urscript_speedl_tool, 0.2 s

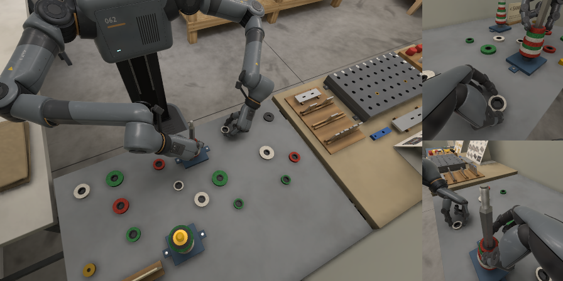R -32 643 355, 13 82 56, 92 10 -37, 19, tips 17 22 124, 26 72 125, 6 44 69, -13 41 61. L 113 742 481, -57 82 5, -6 -11 99, 17, tips 17 -23 124, 26 -70 125, 6 -44 64, -13 -42 57. Camera 1555, 5 87 49, 100 -6 0

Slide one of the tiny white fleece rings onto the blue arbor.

speedl(in_tool([0.000, 0.000, 0.000, 0.00, 0.00, 0.00]), a=5) # right
rq_move(189) # right
set_thumb([-0.001, -0.021, 0.000]) # right
set_index([0.001, 0.017, 0.000]) # right
set_middle([0.000, 0.000, 0.009]) # right
set_ring([0.000, 0.000, 0.007]) # right
speedl(in_tool([0.000, 0.000, 0.000, 0.00, 0.00, 0.00]), a=5) # left
rq_move(250) # left
set_thumb([0.000, 0.000, 0.000]) # left
set_index([0.000, 0.000, 0.000]) # left
set_middle([0.000, 0.000, 0.000]) # left
set_ring([0.000, 0.000, 0.000]) # left
